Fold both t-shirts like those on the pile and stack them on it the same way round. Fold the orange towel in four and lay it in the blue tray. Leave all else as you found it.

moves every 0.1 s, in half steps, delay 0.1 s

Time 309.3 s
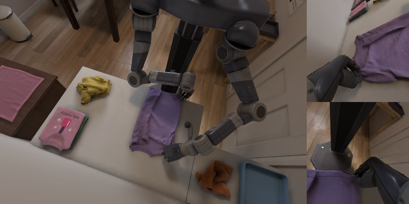C566 R557702354479596480570529565000t516538625i522553626m504552626r487547621l472549609e488679369 L536702268508600501599492515003t516461623i521443625m504443625r488447622l472446609e625648307

R490492504506530486500 L488484505500518492500
R490492504506530486500 L488484505499516490500
R490494504508530488500 L487484506499516490500i499506498r500501500
R490494504508532488500 L487486506500518492500
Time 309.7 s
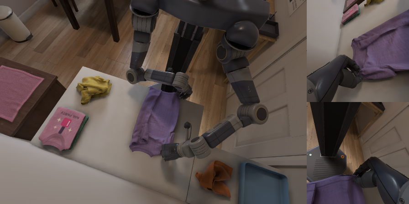C566 R555700354485598490586518548000t515539625i522553626m504552626r487547621l472549609e486683379 L534699269515599500599485502002t517461623i521442625m504444624r488447622l472446609e620643302

R490494504506532486500 L484488506500518492500
R488496505506530486500 L484492506499518490500
R487500506505530485500 L483494508498520489500
R487500506504530483500 L483494508498520489500t499492497
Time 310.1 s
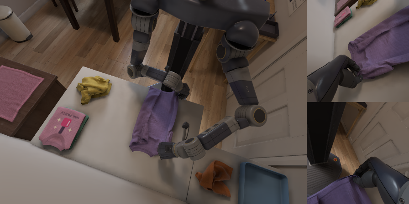C566 R553700355494600498596506527000t515539625i522553626m504552626r487547621l472549609e487688394 L531697270522598497597478488002t517461623i521443625m504444624r488448622l472446609e613639298

R488498505501530483500 L483496508496518490500
R488500505499530484500 L483496508498516491500
R488500508499528484500 L483498508498516491500
R488500508498528483500 L481498509498516491500
